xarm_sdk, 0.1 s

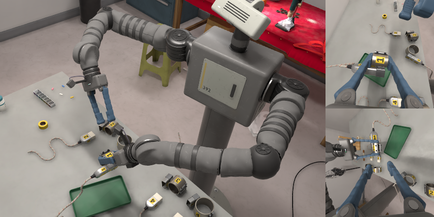R 450 -279 1068, 30 64 -71, 9 -76 -65, 49. L 535 -189 990, 2 -69 -72, -97 16 -18, 38. Camera 1060 340 1956, -62 -38 -69, -59 80 8
right.set_servo_cartesian([449.9, -279.5, 1067.8, -137.6, -16.7, -7.7])
right.set_gripper_position(333)
left.set_servo_cartesian([534.7, -188.9, 989.6, -166.1, -42.0, -109.0])
left.set_gripper_position(261)

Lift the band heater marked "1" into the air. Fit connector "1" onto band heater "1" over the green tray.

right.set_servo_cartesian([445.0, -288.9, 1071.2, -137.7, -16.5, -7.5])
left.set_servo_cartesian([574.3, -195.1, 976.9, -173.4, -32.1, -99.0])
left.set_gripper_position(197)
